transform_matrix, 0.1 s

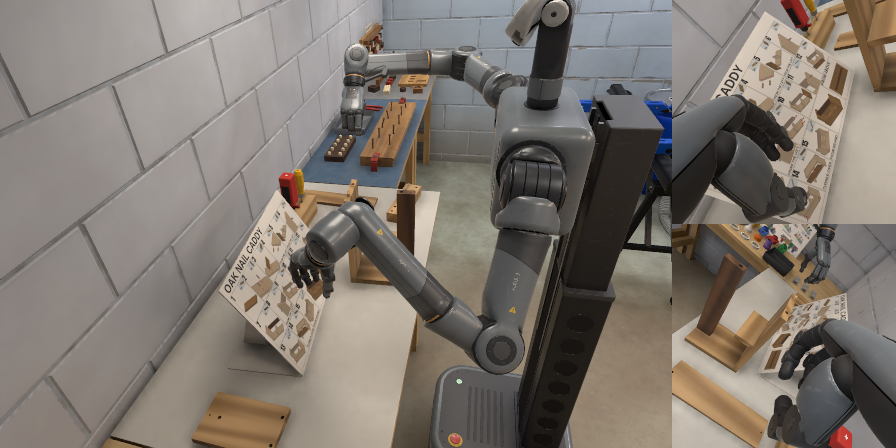R 518 -244 344, 0 1 -100, -3 100 1, 7, tips 17 30 108, 25 63 109, 6 44 75, -13 41 66. L 476 320 237, 0 0 -100, -76 65 0, 41, tips 17 -18 123, 26 -75 125, 6 -75 125, -15 -75 121. Base. Camera 189 993 892, 27 -78 -57, -96 -27 -8
right matrix: -1.000 -0.031 0.002 0.518 -0.031 0.999 0.006 -0.244 -0.002 0.006 -1.000 0.344; gripper: 0.007; thumb: 0.017 0.030 0.108; index: 0.025 0.063 0.109; middle: 0.006 0.044 0.075; ring: -0.013 0.041 0.066
left matrix: -0.646 -0.763 0.005 0.476 -0.763 0.646 -0.001 0.320 -0.003 -0.004 -1.000 0.237; gripper: 0.041; thumb: 0.017 -0.018 0.123; index: 0.026 -0.075 0.125; middle: 0.006 -0.075 0.125; ring: -0.015 -0.075 0.121
base: 0.000 0.000 0.000

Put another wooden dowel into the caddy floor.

right matrix: -0.993 0.117 -0.009 0.503 0.117 0.993 0.001 -0.280 0.009 0.000 -1.000 0.325; gripper: 0.008; thumb: 0.017 0.030 0.107; ring: -0.013 0.041 0.067
left matrix: -0.646 -0.763 0.005 0.476 -0.763 0.646 0.001 0.320 -0.004 -0.003 -1.000 0.236; thumb: 0.017 -0.017 0.123
